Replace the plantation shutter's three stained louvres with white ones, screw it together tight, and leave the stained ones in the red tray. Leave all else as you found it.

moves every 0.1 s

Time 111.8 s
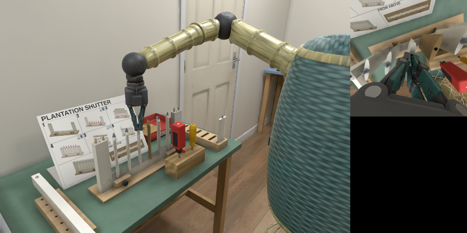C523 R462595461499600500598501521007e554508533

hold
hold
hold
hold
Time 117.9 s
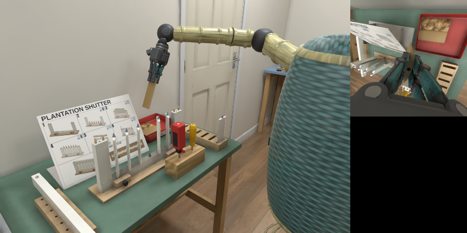C523 R472573544471592473572539557011e607526559

R501547520497492506500e510533507
R502549514497493506500e509528505
R502549509497494506500e507526504
R502548504498494505500
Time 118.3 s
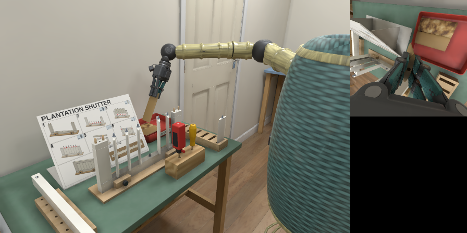C523 R472594550467588465562548562011e611539561

R501537501498495504500
R501527499499497503500
R501512499
R501503499500500500500
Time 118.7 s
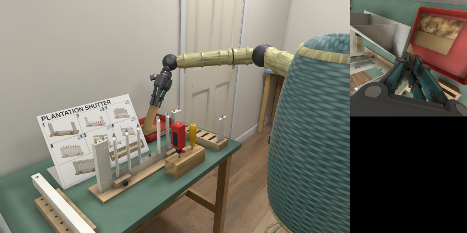C523 R473604550465586463558551564011e612545562

hold
hold
hold
hold
R500498499
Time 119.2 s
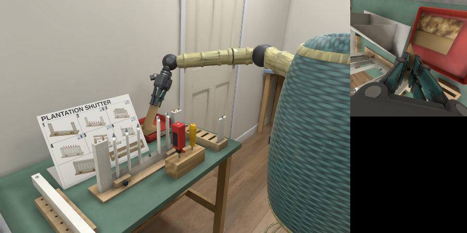C523 R473604550466586463558551564011e612545562

hold
hold
hold
R498511498
R496524497
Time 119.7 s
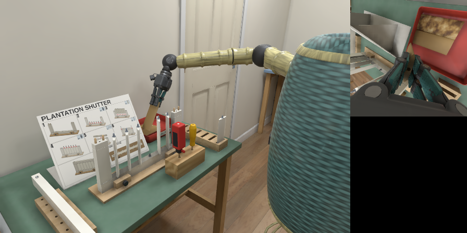C523 R473606550466586463558550564011e611545562

R495529497
R496526498
R498520499
R501515500501500500514
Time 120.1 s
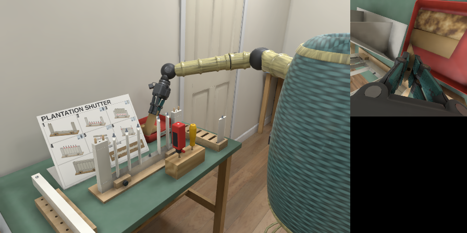C523 R471617549466586463558551564011e609549562

R505514505
R509516510500500500524
R511519512
R511521511500500500513
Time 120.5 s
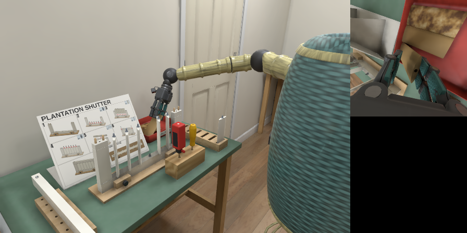C523 R474624553466586463558550564039e611552562

R509522509
R507522508500501500505
R507523507e505513500
R507523506
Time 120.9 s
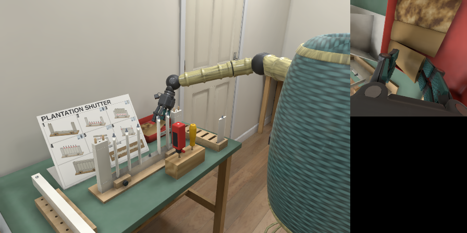C523 R478635557466586463558551564055e613556562

R506522505
R504518504
R502510502
hold
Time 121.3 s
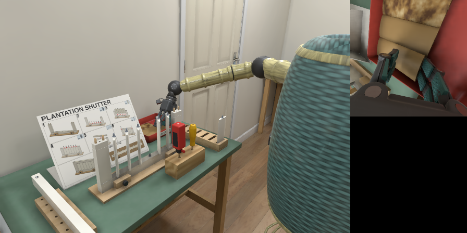C523 R479642559466586463558551564055e613560562

hold
hold
hold
R504496504
R508491509
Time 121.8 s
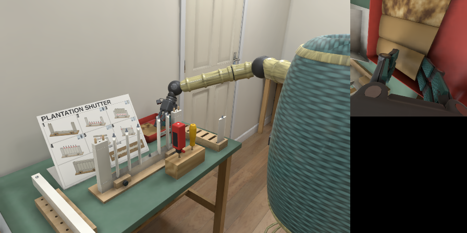C523 R480642559466586463558550564055e614559562

R508482509
R506473506
R505463503500504499500
R505455501500509497497
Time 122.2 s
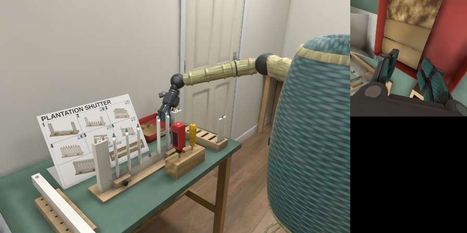C523 R483631563465586464560550562055e619555562

R504452498501512495500
R503454496501515493497
R503455495500517493500e506481500
R504457494500517493500
